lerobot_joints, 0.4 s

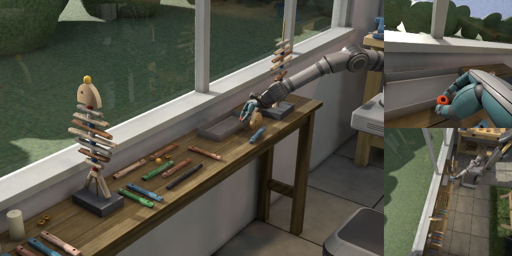R joints -63 67 -19 54 -37 44 136, 526 448 76, 36 39 -85, 74 -67 0, 8, tips 13 24 104, 13 53 105, 6 37 56. Torso joints 518. Base. Camera -601 2101 957, 59 -69 -42, -76 -65 0
{"j1.pos": -63.5, "j2.pos": 67.1, "j3.pos": -18.9, "j4.pos": 54.5, "j5.pos": -37.1, "j6.pos": 44.3, "j7.pos": 136.0, "grip.pos": 10, "thumb_x.pos": 12.9, "thumb_y.pos": 24.1, "thumb_z.pos": 104.1, "index_x.pos": 13.4, "index_y.pos": 52.6, "index_z.pos": 105.5, "middle_x.pos": 5.7, "middle_y.pos": 36.5, "middle_z.pos": 55.8, "t1.pos": 517.6, "forward.pos": 0.0, "left.pos": 0.0, "turn_left.pos": 0.0}

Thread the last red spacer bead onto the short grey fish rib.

{"j1.pos": -61.4, "j2.pos": 45.9, "j3.pos": -19.1, "j4.pos": 72.1, "j5.pos": -38.1, "j6.pos": 39.1, "j7.pos": 124.9, "grip.pos": 0, "thumb_x.pos": 13.9, "thumb_y.pos": 35.6, "thumb_z.pos": 100.8, "index_x.pos": 14.4, "index_y.pos": 39.6, "index_z.pos": 101.5, "middle_x.pos": 5.7, "middle_y.pos": 37.1, "middle_z.pos": 53.3, "t1.pos": 517.6, "forward.pos": 0.1, "left.pos": 0.0, "turn_left.pos": 0.0}
